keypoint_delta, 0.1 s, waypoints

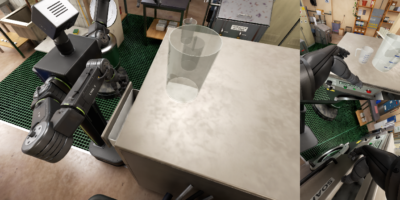R -143 598 460, 26 91 -32, 17 28 94, 58, tips 8 2 104, 20 73 106, 5 72 105, -8 34 55, -18 33 50. L -7 331 752, 14 66 -73, -98 1 -19, 81, tips 13 10 103, 18 -89 104, 3 -89 105, -11 -90 102, -24 -88 86. Camera 1927, -1 83 56, 100 1 0

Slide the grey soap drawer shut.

R534506484510497504511493496t506504501i500502500m500502500r500500501l500499500 L501500499
